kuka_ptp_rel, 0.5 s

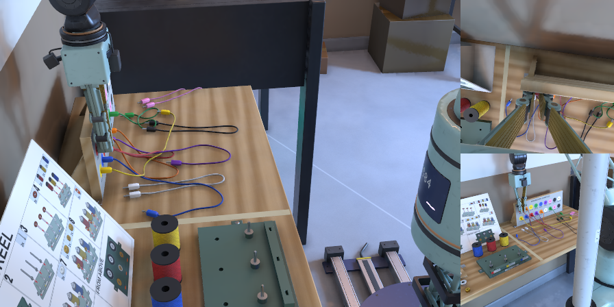R joints 9 46 94 0 40 -10, 851 -125 135, -1 0 -100, 2 -100 0, 11. Torso joints 160. Base. Camera 649 901 766, -6 -83 -56, -100 9 -2

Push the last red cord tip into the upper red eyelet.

PTP_REL {A1 0.09, A2 -0.25, A3 0.41, A4 0.13, A5 -0.15, A6 -0.23}
GRIP(26.3)
